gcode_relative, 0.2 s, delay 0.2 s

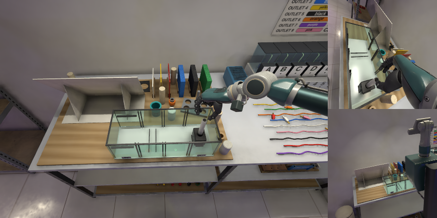R 497 -162 206, -9 11 -99, 63 78 3, 32, tips 15 23 124, 24 71 125, 6 71 125, -10 41 66, -21 39 60. Base. Head 0 52. Camera 128 -5 708, 62 0 -79, 0 -100 0

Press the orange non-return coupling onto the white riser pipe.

G91 G1 X23.3 Y12.3 Z-4.4 A-0.5 B0.0 C-7.9 S49.5
